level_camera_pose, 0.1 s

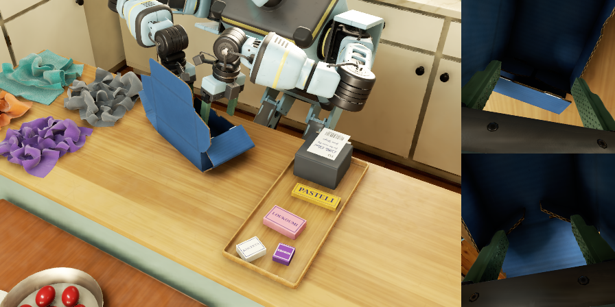R -165 911 1279, 1 100 -6, -78 -3 -62, 75. L -44 853 1152, -18 98 -4, 72 16 67, 84. Base. Camera 987, -1 65 76, 100 1 0
R459728570501600494422497438075 L489713538482598496572516567084 B500500500

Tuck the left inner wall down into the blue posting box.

R459733570501600496422499438076 L492712527483598488571520568084
